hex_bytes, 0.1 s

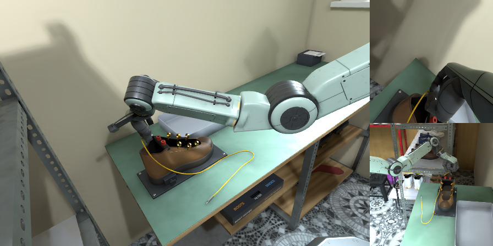R -191 437 607, 9 99 14, -51 -7 86, 0, tips 23 45 129, 25 65 131, 8 53 78, -13 51 70. Base. Camera 622, -7 55 84, 99 13 0

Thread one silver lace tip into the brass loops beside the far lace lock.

7FE84D80D800800800FEC800800800800800800800800800800800800800800800
